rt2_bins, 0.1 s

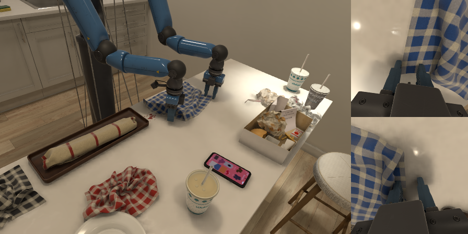R 542 -47 937, 0 0 -100, 52 -85 0, 32. L 554 228 936, 0 -1 -100, -96 -29 0, 33. Base. Camera 1043 -650 1560, -49 61 -63, 73 67 9

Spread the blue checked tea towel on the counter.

0 128 128 127 128 128 128 169 128 128 127 128 128 128 167 128 128 128
